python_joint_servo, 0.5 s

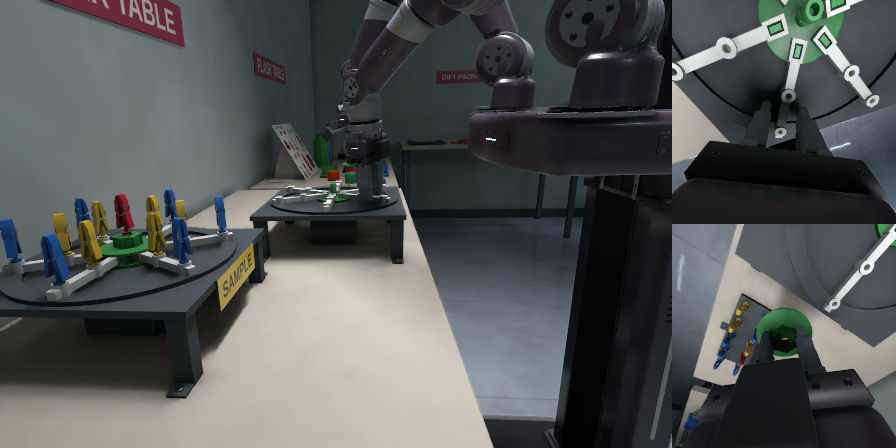R joints 29 24 25 102 -1 29 -160, 385 -373 167, 0 -1 -100, 74 67 -1, 34. L joints -43 10 91 26 9 53 -172, 346 -117 121, -8 -9 -99, -50 -86 12, 36. Torso joints 723. Base. Camera 347 750 291, 9 -96 -27, -100 -8 -3
right.servo_j([0.507, 0.415, 0.437, 1.773, -0.023, 0.508, -2.797])
right.gripper.move(0.034)
left.servo_j([-0.754, 0.177, 1.585, 0.455, 0.154, 0.921, -3.010])
left.gripper.move(0.036)
torso.move(0.723)
base.move(0.000, 0.000, 0.000)

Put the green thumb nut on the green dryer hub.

right.servo_j([0.283, 0.337, 0.535, 1.769, -0.027, 0.496, -2.786])
right.gripper.move(0.000)
left.servo_j([-0.703, 0.041, 1.517, 0.672, 0.106, 0.901, -2.928])
torso.move(0.728)
